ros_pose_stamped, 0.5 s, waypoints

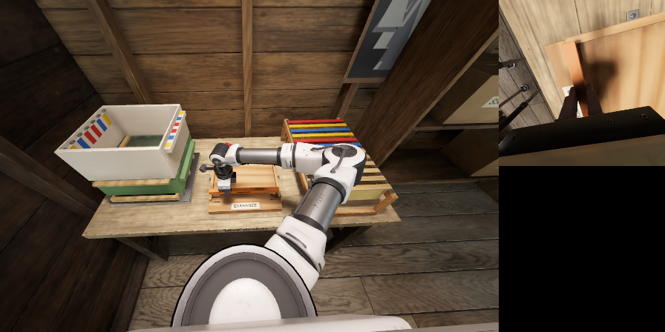R 653 73 103, 0 1 -100, 100 -1 0, 17. Base. Camera 248 -4 730, 65 -4 -76, -5 -100 0
pose: {position: {x: 0.6533, y: 0.0726, z: 0.1027}, orientation: {x: -0.711, y: -0.703, z: -0.005, w: 0.004}}
gripper: {position: 0.0168}
base: {forward: 0.0000, left: 0.0000, turn_left: 0.000}

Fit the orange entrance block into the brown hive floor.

pose: {position: {x: 0.6515, y: 0.0713, z: 0.0686}, orientation: {x: -0.714, y: -0.700, z: -0.005, w: 0.003}}
gripper: {position: 0.0000}
base: {forward: -0.0001, left: -0.0001, turn_left: 0.000}
